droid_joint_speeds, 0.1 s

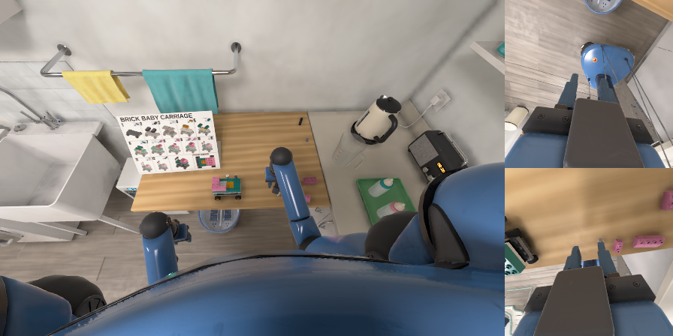R joints -7 2 109 0 -110 15, 438 -173 81, 1 0 -100, -15 -99 0, 34. L joints 6 -26 135 0 -109 -6, 265 234 91, 0 0 -100, 0 -100 0, 40. Torso joints 831. Base. Head -10 59. Camera 97 -12 833, 51 -9 -86, -17 -99 0

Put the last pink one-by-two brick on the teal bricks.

[0.46, -0.34, 0.20, -0.01, 0.12, 0.42, 0.64, 0.01, 0.01, -0.01, 0.00, 0.00, -0.01, 0.57, 0.000, 0.000, 0.000, 0.00, 0.00, 0.00]
